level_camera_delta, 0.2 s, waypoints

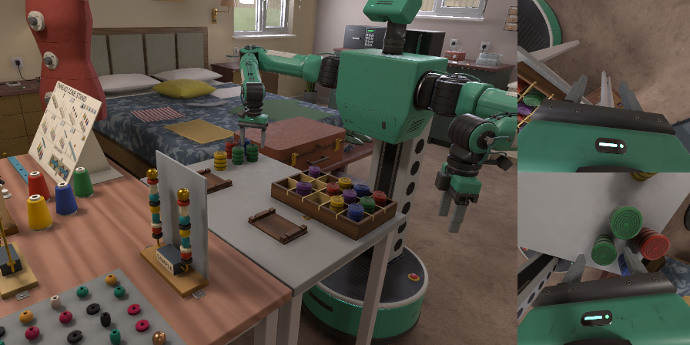R -6 516 1450, 0 100 0, -95 0 30, 73. L 458 441 762, 0 100 0, -12 0 -99, 63. Base. Camera 591, 1 41 91, 100 -4 0

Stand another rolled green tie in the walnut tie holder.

R500522500499500500482 L500500500 B500500500
